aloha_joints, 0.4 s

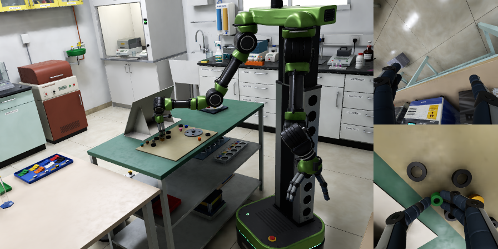R joints 21 26 69 -38 -84 -105, 586 -484 28, 0 0 -100, 9 100 0, 15, tips 0 -16 145, 12 16 146, -12 15 146. L joints 48 14 103 -37 -113 -69, 372 635 126, 25 28 -93, -95 23 -19, 126, tips 0 75 145, 12 -74 147, -12 -74 147. Torso joints 657. Base. Camera 1110 1389 848, -33 -87 -37, -92 39 -9
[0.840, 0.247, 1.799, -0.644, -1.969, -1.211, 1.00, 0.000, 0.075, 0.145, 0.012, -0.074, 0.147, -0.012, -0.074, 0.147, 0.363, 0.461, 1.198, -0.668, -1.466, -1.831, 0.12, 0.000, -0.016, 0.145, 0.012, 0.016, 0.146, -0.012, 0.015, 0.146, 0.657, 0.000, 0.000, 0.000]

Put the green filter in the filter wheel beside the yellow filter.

[0.841, 0.246, 1.801, -0.643, -1.970, -1.212, 1.00, 0.000, 0.075, 0.145, 0.012, -0.074, 0.147, -0.012, -0.074, 0.147, 0.453, 0.330, 1.489, -0.649, -1.543, -1.999, 0.00, 0.000, -0.010, 0.143, 0.012, 0.010, 0.145, -0.012, 0.012, 0.145, 0.657, 0.000, 0.000, 0.000]
